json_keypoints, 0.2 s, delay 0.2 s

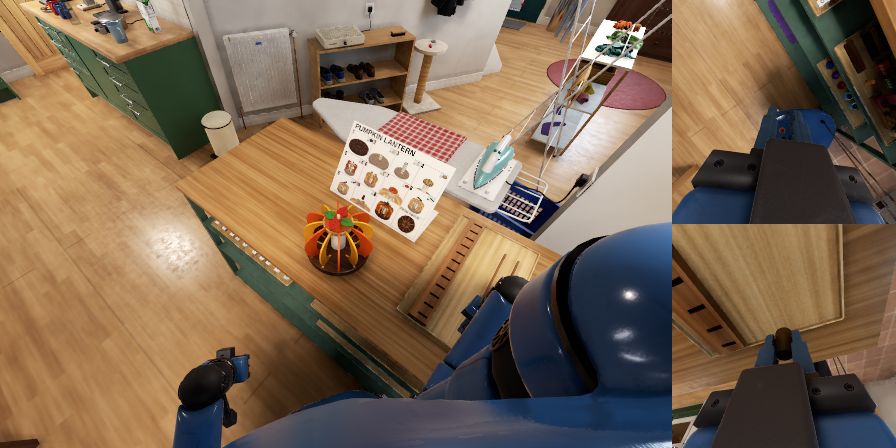R 210 -440 943, -5 13 -99, -91 -41 -1, 24. L 322 173 949, 37 -7 -93, -18 -98 0, 22. Base. Camera 101 -22 1741, 58 -18 -80, -30 -95 0
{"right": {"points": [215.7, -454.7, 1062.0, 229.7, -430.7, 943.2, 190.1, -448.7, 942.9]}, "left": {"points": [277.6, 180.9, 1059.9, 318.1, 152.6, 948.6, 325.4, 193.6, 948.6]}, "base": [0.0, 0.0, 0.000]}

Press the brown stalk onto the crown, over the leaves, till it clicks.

{"right": {"points": [299.0, -402.8, 1096.8, 315.3, -388.8, 978.3, 295.7, -392.2, 976.9]}, "left": {"points": [277.7, 181.1, 1060.0, 318.3, 152.8, 948.7, 325.6, 193.8, 948.7]}, "base": [0.2, 0.0, 0.000]}
